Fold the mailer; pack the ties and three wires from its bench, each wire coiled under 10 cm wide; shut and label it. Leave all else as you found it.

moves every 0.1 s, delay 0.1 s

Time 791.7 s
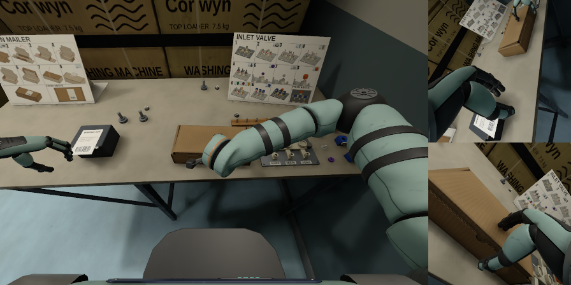C553 R500611322500600510504490599070t513499604i518580605m503583605e571552310 L398585299500600500436500423030t513482605i517439606m503440606e377593232 E500549

R501507496m500497501
R501506497m501496501
R501504499m501495501
Rm501495501
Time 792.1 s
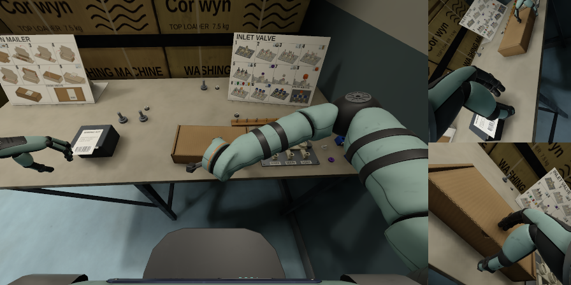C553 R500613321500600509503491600071t513498604i518581605m503584605e571554310 L398585299500600500436500423030t513482605i517439606m503440606e377593232 E500549

Rm500495501
Rm500494501
hold
Rm500494501
Rm501493501
R501499498 L500499499501500500500t500499500i500501500
R501486498 L497501500506496498500
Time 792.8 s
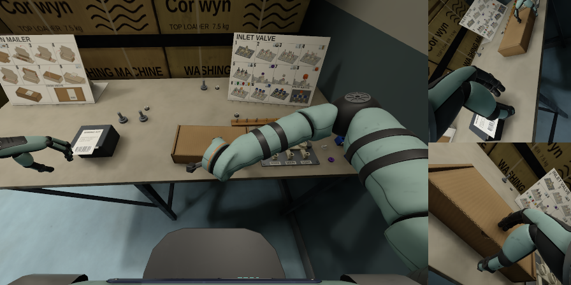C553 R500613322501600510503490599071t513498604i518581605m503583605e570555310 L398585299500600500436500423030t513482605i517439606m503440606e377593232 E500549

R501475498 L494503500510493497500
R501480499m500501499 L496502499508495498500e509510487
R501491499m499504499 Le490486476
Le480472472
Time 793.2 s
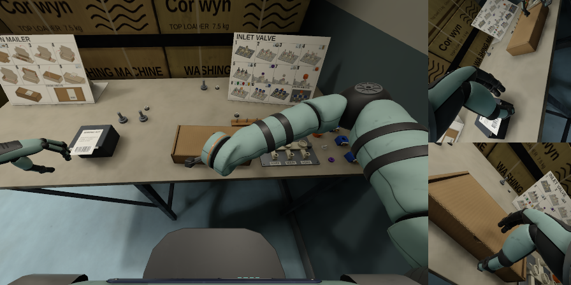C553 R500607321500600509503491600068t513498604i518581605m504577606e571550310 L396587300503599511442511419029t513482605i517440606m503440606e382599229 E500549

Le479466472
Le481462473
Le483459475
Le485456478
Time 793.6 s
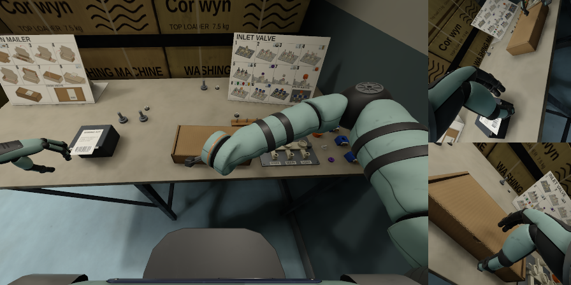C553 R500606322500600509503491600070t513498604i518581605m503580605e571549310 L396587300503599511442510419029t513481605i517440606m503440606e373584217 E500549

Le487453481
Le490451484
Le493451487
R504498500500497500500t500505500i500494500m500495500 L499500500503498499500e498468488
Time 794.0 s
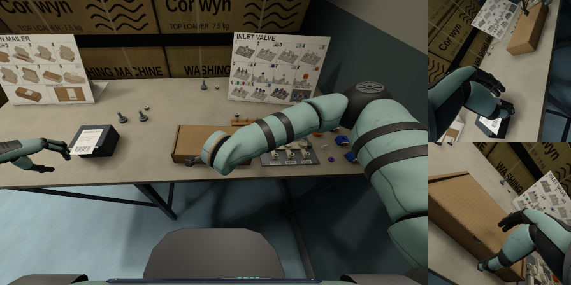C553 R500606321500600509503491600070t513498604i518581605m503580605e571549310 L396587300503599511442510419029t513481605i517440606m503440606e367563208 E500549

R510496503500489500500t500511500i500488500m500489500 L495503500509494497500
R515494505499483499500t500512500i500487500m500488500 L493505500513491496500
R517492505499481499500t500502500i500498500m500499500 L493505500514491495500
R518493505500482500500t500511500i500493500m500497500 L492505500514491495500
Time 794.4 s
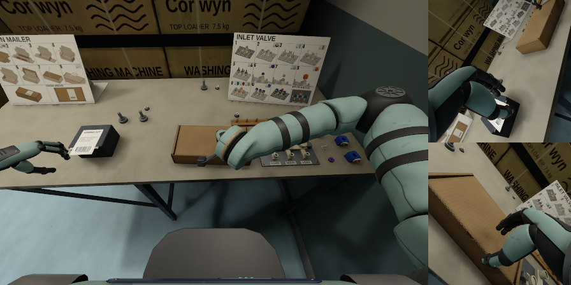C553 R505605323500600508485492599049t513508605i518569605m503570605e580550308 L394589301506597525451524417029t513481605i517440606m503440606e369561201 E500549

R517494505500482500500t500503500i500496500m500496500 L492506500514490495500
R516493505499481499500t500504500m500495500 L492506501514490496500
R517493506499481499500t500503500i500497500m500499500 L492507501514491496500
R517493506499481499500t501514498i500491499m500496499 L492507501515491496500
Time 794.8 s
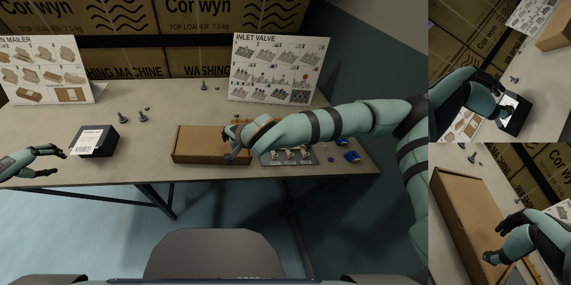C553 R512602326499600507458494591041t513512605i518565605m503567605e595549302 L390592302507589546465545418029t513481605i517440606m503440606e378576194 E500549

R517493505499481499500t500502500i500498500m500499500 L493507501514490496500
R517494505499482499500t500497500i500503500 L493507501514490496500
R517494506499482499500 L494509501514490495500
R516493505499481499500 L495509501514490495500
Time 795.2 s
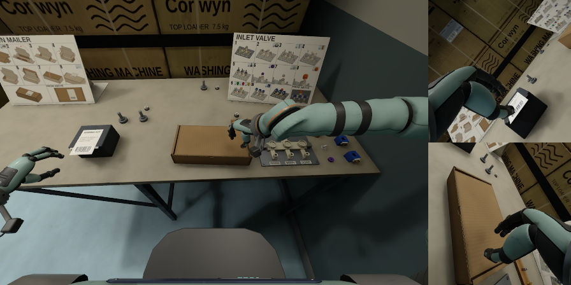C553 R519600329499600505435496576036t513516604i518564605m503566605e605545295 L386595304505576565480564426029t513481605i517440606m503440606e391592190 E500549

R516493505499481500500 L496509501514491496500
R517493505499481500500 L496510501514491496500
R517493506499481499500 L497511501514490496500
R516493506499481499500 L498515501513491496500
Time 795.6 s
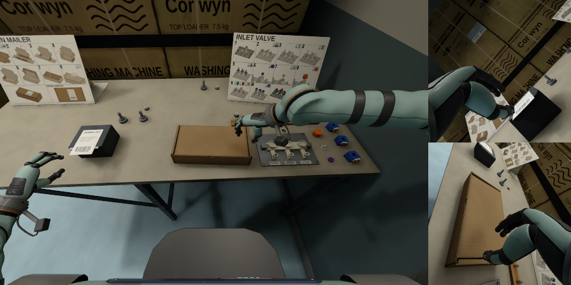C553 R525598332498600503416497554040t513513604i518566605m503566605e611540289 L384600305499560580495580440029t513481605i517440606m503440606e408606192 E500549

R516493506499481499500 L499524503509494497500e536519515
R516493505499481499500 L500524504506496498500e524512513
R515493505499481499500 L500512502e512506507
R515493505499481499500 Le503502502
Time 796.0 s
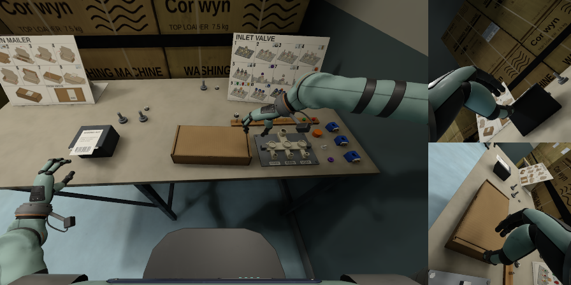C553 R532595334499600501404498528040t513513604i518566605m503566605e613539286 L383609307495549587503587451029t513481605i517440606m503440606e424615198 E500549

R515493504499481499500
R512494503500485499500
R506497502500493499500
hold
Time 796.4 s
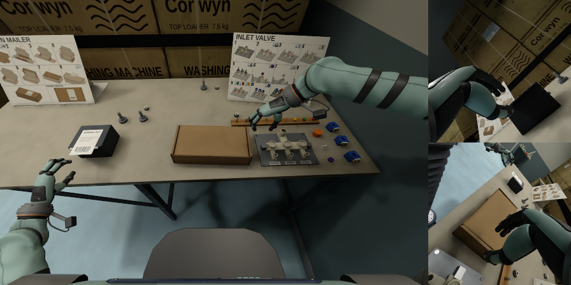C553 R538593336499600501400499504040t513513604i518566605m503566605e613541287 L383609307494550587503587450029t513481605i517440606m503440606e425616199 E500549

hold
R500498498500500500500
hold
R500499499
hold
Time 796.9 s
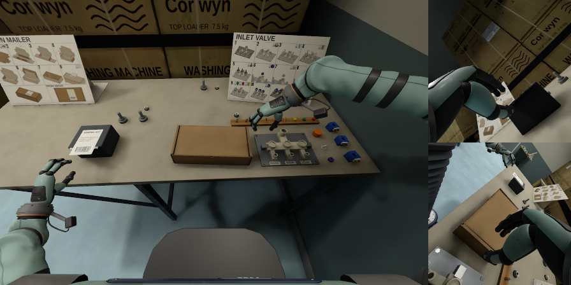C553 R538593337500600500400500504040t513513604i518566605m503566605e613541287 L383609307494550587503587450029t513481605i517440606m503440606e425616199 E500549

hold
R499499499
hold
R500499499
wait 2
L499501510e490500505
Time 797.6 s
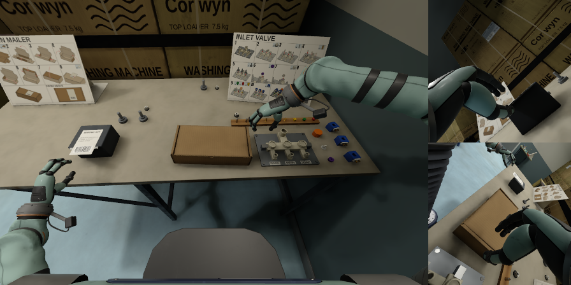C553 R538593337500600500400500504040t513513604i518566605m503566605e612541287 L383609307494550587503587450029t513481605i517440606m503440606e425616199 E500549

L498503521e481500511
L497503525
L497503525
R500499499 L498503525
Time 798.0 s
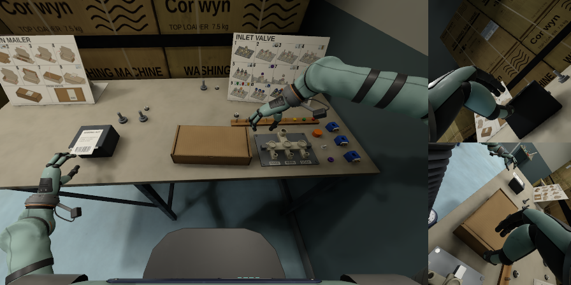C553 R538593337500600500400500504040t513513604i518566605m503566605e612541287 L382610315495550587503587450029t513481605i517440606m503440606e419616203 E500549

L499503523
L500500513
hold
hold
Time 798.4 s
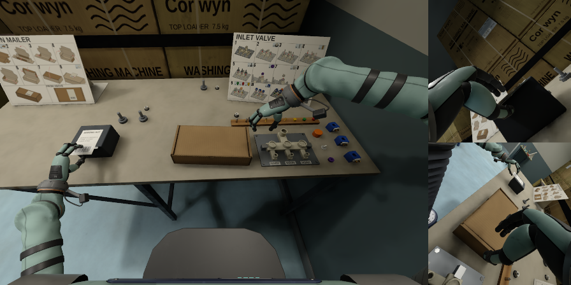C553 R538593337500600500400500504040t513513604i518566605m503566605e612541287 L382612324495550587503587450029t513481605i517440606m503440606e416618211 E500549

Lt500496500i500505500m500504500
L500499499t500494500i500507500m500506500
Lt500494500i500507500
Lt500494500i500507500m500506500
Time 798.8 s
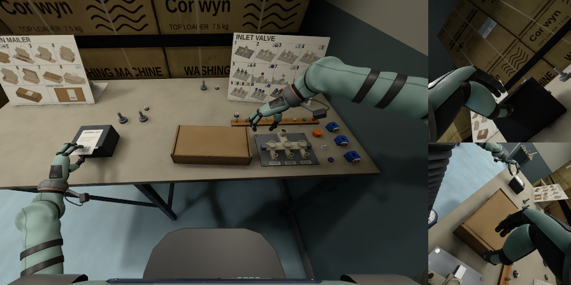C553 R538593337500600500400500504040t513513604i518566605m503566605e612541287 L382612324494550587503587450023t513479605i517444606m503443606e416618211 E500549

Lt500494500i500507500m500506500
Lt500494500i500507500m500506500
Lt500494499i500508499m500506499
Lt500494499i500507499m500506499
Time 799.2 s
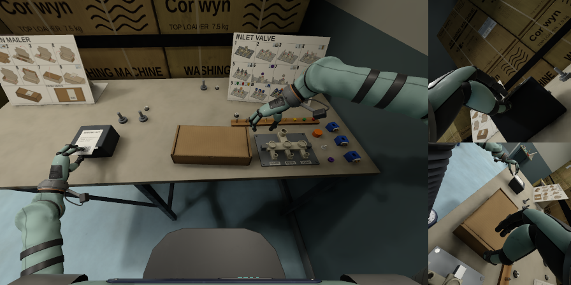C553 R538593337500600500400500504040t513513604i518566605m503566605e612541287 L382612324494550587503587450008t513472605i517452606m503450606e416618211 E500549

Lt500494500i500502499m500506500
Lm500505500
Lt500497499i500505498m500501499
Lt501493497i500508498m500502498
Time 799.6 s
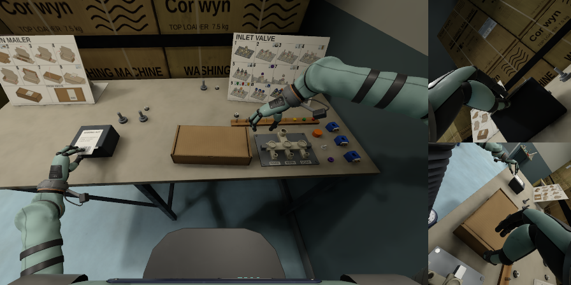C553 R538593337500600500400500504040t513513604i518566605m503566605e612541287 L382612324494550587503587451002t512469606i518454606m503454606e416618211 E500549

Lt501489495i499510497m500504497
L500499500
L499494500t501490496
L499489499m501504498
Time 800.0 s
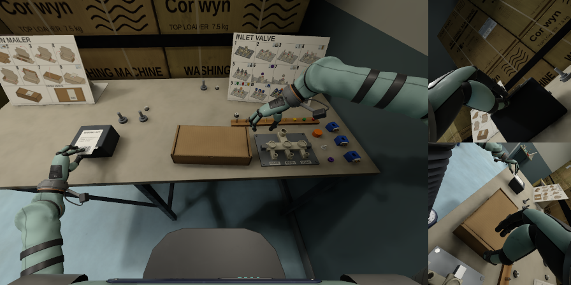C553 R538593337500600500400500504040t513513604i518566605m503566605e612541287 L382611324494549587503587451000t513467604i517455606m503454605e416618211 E500549

L500487494
L500487489i500508497
L501486486m500502499
L501487485
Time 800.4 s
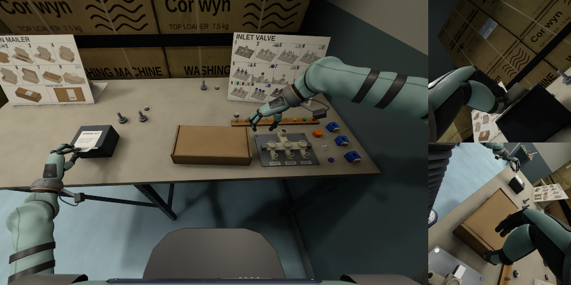C553 R538593336500600500400500504040t513513604i518566605m503566605e613541287 L382607322494550586503587450000t513465603i517457606m504456604e412615207 E500549

L501489480
L502491475
L503492472
L502492473
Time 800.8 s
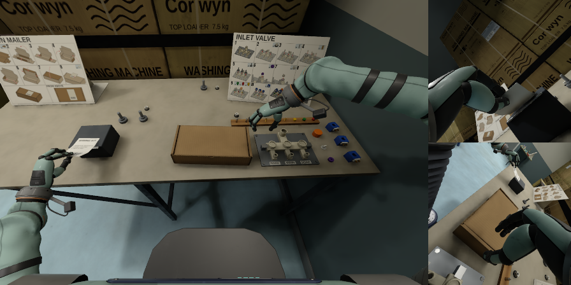C553 R538593337500600500400500504040t513513604i518566605m503566605e612541287 L382603314494550586503587450000t513466603i518458605m504456604e412612199 E500549

L501494483
hold
hold
hold
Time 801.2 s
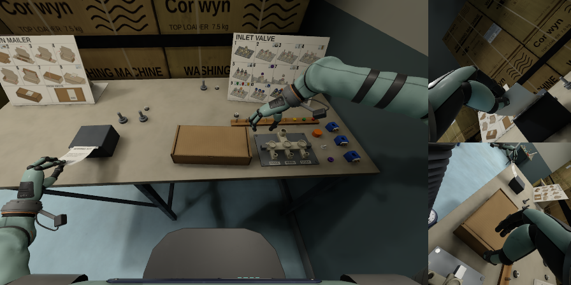C553 R538593337500600500400500504040t513513604i518566605m503566605e612541288 L383601307494550587503587450000t513466603i518458605m503456604e416611194 E500549

hold
hold
Le494496496
Le488492493
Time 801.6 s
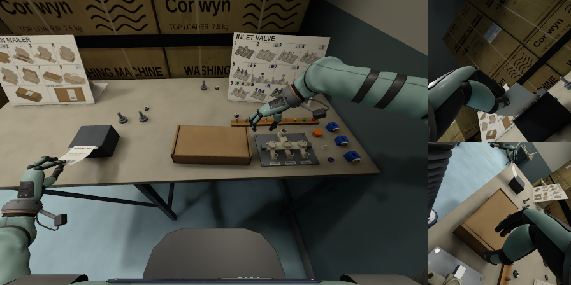C553 R538593337500600500400500504040t513513604i518566605m503566605e612541287 L383601307494550587503587450000t513466603i518458605m503456604e416611194 E500549

L501497499e485489492
L507483501e469476487
L516468505
L531471512500501500500
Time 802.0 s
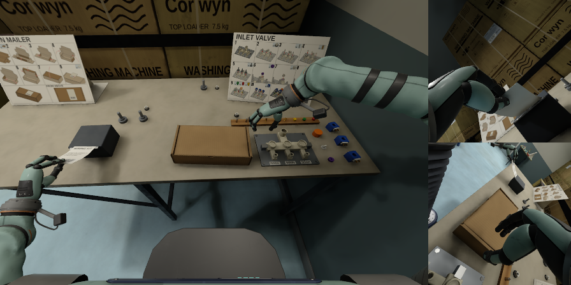C553 R538593337500600500400500504040t513513604i518566605m503566605e612541287 L384598307494550587503587450000t513466603i518458605m503456604e407604189 E500549

L544485517e435446519
L548494519500501500500e461478534
L549496518499502500500e476497539
L550498516498502500500e486509541
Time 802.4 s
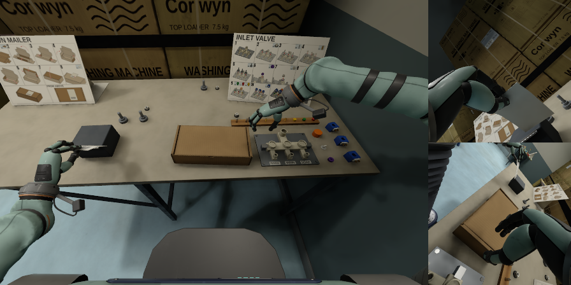C553 R538593337500600500400500504040t513513604i518566605m503566605e613541288 L401591314495550586503587450000t513466603i518458605m503456604e381584195 E500549

L550498514498502500500e495519542
L551498514499502500500e504528544
L550498514499503500500e512532544
L550498514e520534543
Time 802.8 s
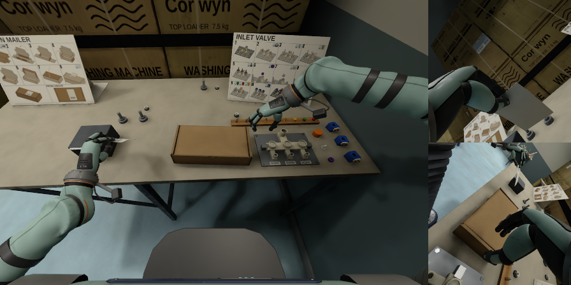C553 R538593337500600500400500504040t513513604i518566605m503566605e612541287 L423591321497552585502586448000t513466603i518458605m503456604e379592213 E500549

L551498514499503500500e528534542
L552498511499503500500
L553499507499503500500
L553499504499502499500
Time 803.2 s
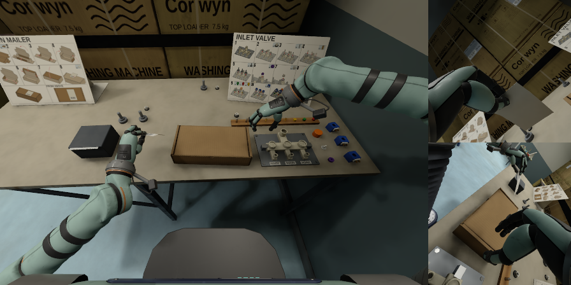C553 R538593337500600500400500504040t513513604i518566605m503566605e612541287 L445591327499553585500585447000t513466603i518458605m503456604e391607231 E500549

L552500503499502499500e550526522
L553500502
L553500501
L553500501
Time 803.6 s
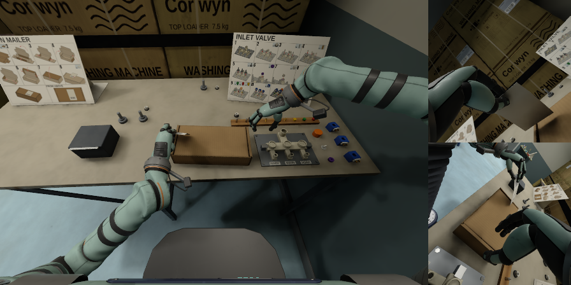C553 R538593336500600500400500504040t513513604i518566605m503566605e612541287 L468592329501555584499584445000t513466603i518458605m503456604e412619241 E500549

L552500502e542504522
L552500502e532497534
L549500501e529494535
L531499500e520496520
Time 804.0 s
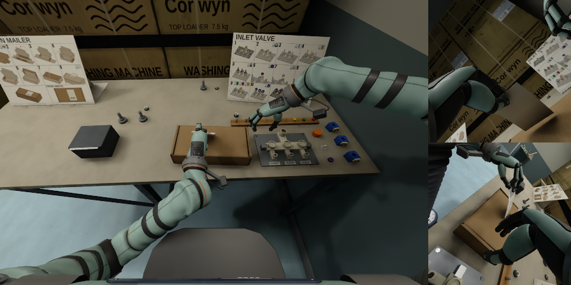C553 R538593337500600500400500504040t513513604i518566605m503566605e612541287 L492592330501554584499584446000t513466603i518458605m503456604e431621251 E500549

L510498499
hold
hold
hold
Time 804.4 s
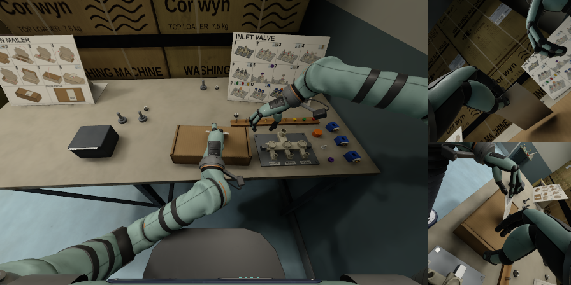C553 R538593336500600500400500504040t513513604i518566605m503566605e612541287 L500592330502554584499584446000t513466603i518458605m503456604e436620255 E500549

L499499500
hold
L498499501t502493497m500503498
hold
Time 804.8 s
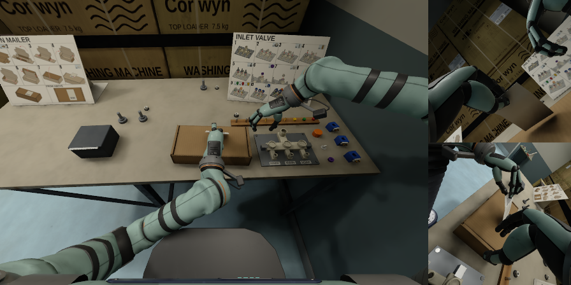C553 R538593336500600500400500504040t513513604i518566605m503566605e612541287 L500593330502554584499584446000t513466603i518458605m503456604e436620255 E500549

L498499499
hold
hold
L499498507e496495514
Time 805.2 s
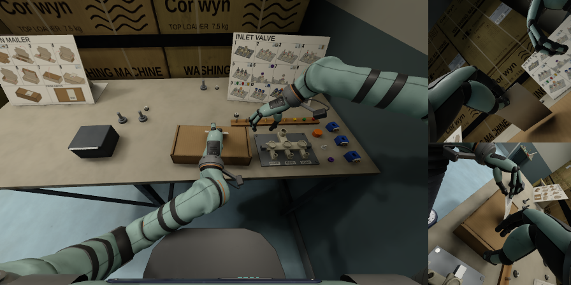C553 R538593336500600500400500504040t513513604i518566605m503566605e612541287 L500593331502554584499584446000t513466603i518458605m503456604e435620256 E500549

L500498515e492489527
L500501517e489487529
L499505513e489488524
L498509501e492495509
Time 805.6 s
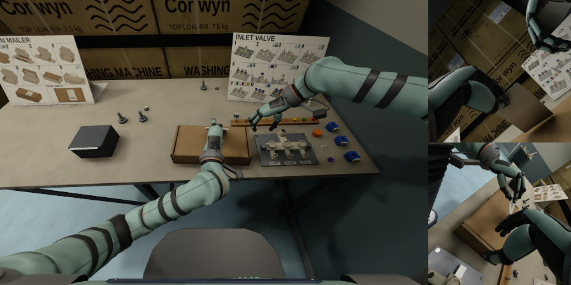C553 R538593337500600500400500504040t513513604i518566605m503566605e612541287 L500593336502554584499584446000t513466603i518458605m503456604e433616264 E500549

L498511490e495502495
L499512485
L499514486
L499515488
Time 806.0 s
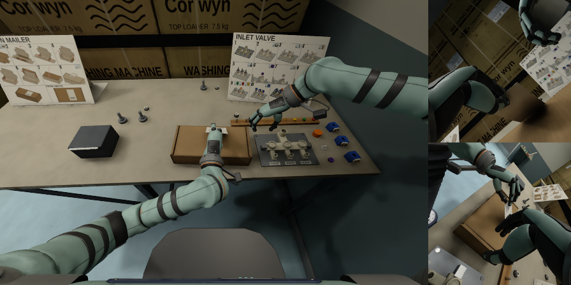C553 R538593336500600500400500504040t513513604i518566605m503566605e612541287 L500598334502554584499584446000t513466603i518458605m503456604e430616264 E500549

L499516490e499506486
L499516491e499506486
L499515492
L499509495
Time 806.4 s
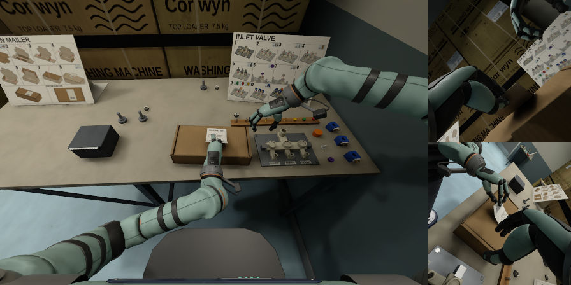C553 R538593336500600500400500504040t513513604i518566605m503566605e612541287 L500606330502554584499584446000t513466603i518458605m503456604e429619258 E500549

hold
hold
hold
hold
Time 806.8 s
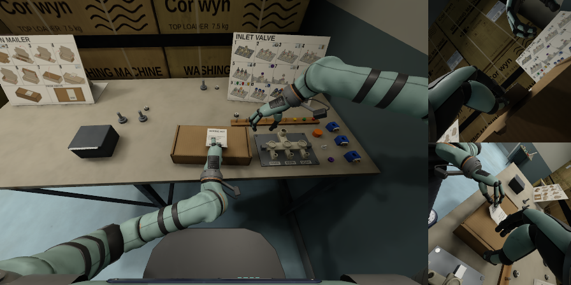C553 R538593336500600500400500504040t513513604i518566605m503566605e612541287 L500608329502554584499584446000t513466603i518458605m503456604e428619257 E500549

hold
L499498498
hold
hold
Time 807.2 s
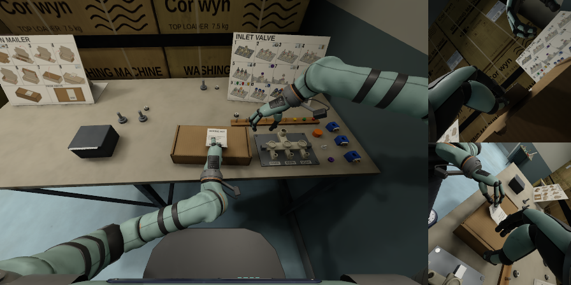C553 R538593336500600500400500504040t513513604i518566605m503566605e612541287 L500608329502554584499584446000t513466603i518458605m503456604e428619257 E500549

hold
R481502504
R464505509
R457506511
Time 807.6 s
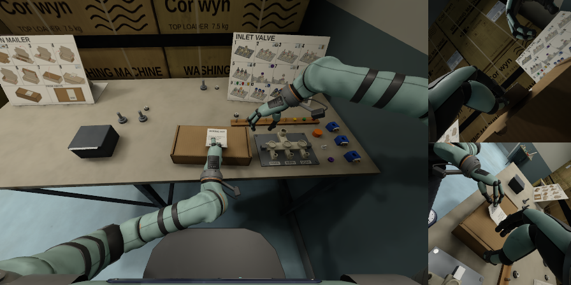C553 R535594337500600500400500504040t513513604i518566605m503566605e610542289 L500608329502554584499584446000t513466603i518458605m503456604e428619257 E500549

R456506512501499500500
R456507511
R457507510e464505522
R459508510
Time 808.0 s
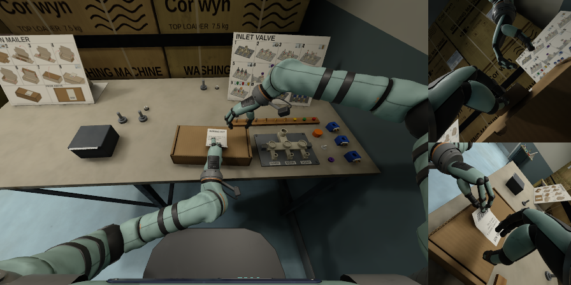C553 R517597343500600500400500503040t513513604i518566605m503566605e597545300 L500608329502554584499584446000t513466603i518458605m503456604e428619257 E500549

R461512510501500500500 Lm500501500
R472525506
R486533503501499500500
R495525500
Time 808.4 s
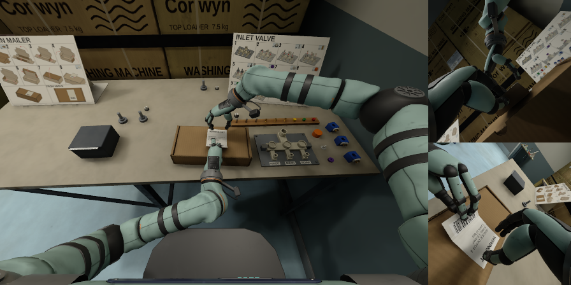C553 R502605347500600499400500503040t513513604i518566605m503566605e583550307 L500609329502554584499584446000t513466603i518458605m503456604e429619257 E500549

R499512499
R500507499
R500509499
R501509499 L500499500
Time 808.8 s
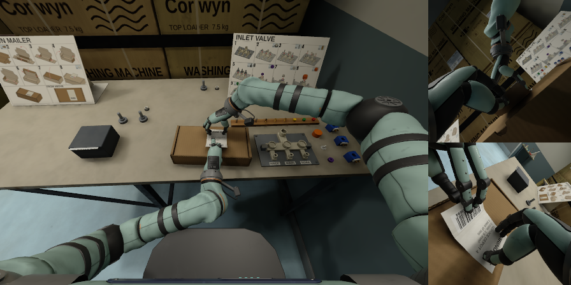C553 R500612348500600501400500502040t513513604i518565605m503565604e581555307 L500608329502554584499584446000t513466603i518458605m503456604e428619257 E500549

Rt500501500m500501501
hold
Ri500501501m500502502
Lt501494498i500505498
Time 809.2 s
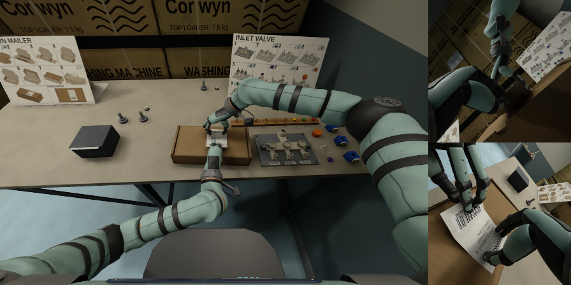C553 R500612348500600501400500502040t513512604i518565605m503565604e580555308 L500609329502554584499584446000t513466603i518458605m503456604e428619258 E500549

Rm501502502 Lt500498500i500502500
Lt500501500i500499500m500499500
Rt500502501m501503502 Lt500501500i500499500m500498500
Lt500502500i500498500m500497500
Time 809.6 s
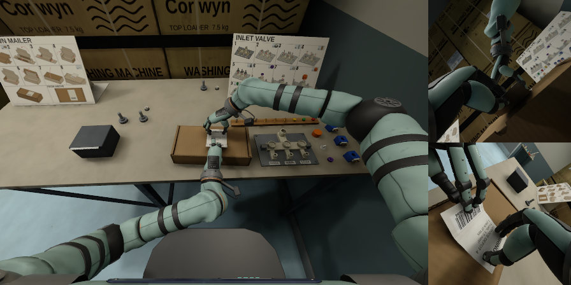C553 R500612348499600501400499502040t513512604i518565605m503565605e581555308 L500609329502554584499584446000t513467604i518457606m503456604e428619258 E500549

Lt500503500i500497500m500497500
Lt500507500i500492500m500493500
Lt500509501i500491500m500494501
Rm500503502 Lt500509501m500495501
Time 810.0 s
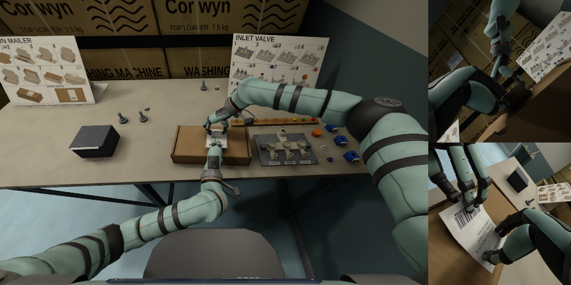C553 R500612348500600501400500502040t513513605i518565606m504565605e581555308 L500608329502554584499584446004t513470604i518454605m503452604e428619258 E500549

Ri500502500 Lt500508501m500497501
Rm500504502 Lt500506500
Rt499501500 L499498497
L499497493
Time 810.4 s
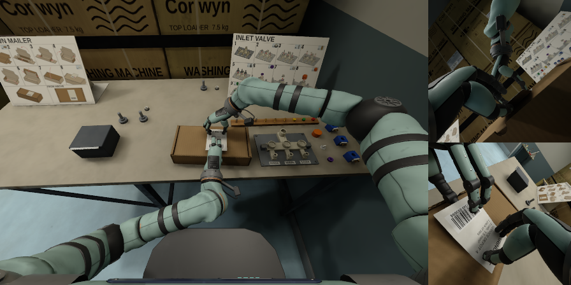C553 R500612348500600501400500502040t513513605i518566606m504565605e581555308 L500608330502554584499584446020t513480605i518447605m503447605e428619258 E500549

L500496490t500501500
L500495488
L499496490t500496500
Rt499501500i500500499m500505502 L500497493t500494500
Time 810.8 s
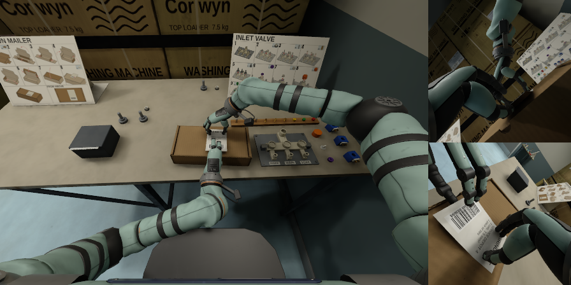C553 R500612348500600501400500502040t513513605i518567606m503565605e581555308 L500607326502554584499584446022t513481604i518447605m503447605e428620255 E500549

Rt499501499 L500497493
Ri500499500 L496496493
L481492493
Rm500505502 L464488493500501500500
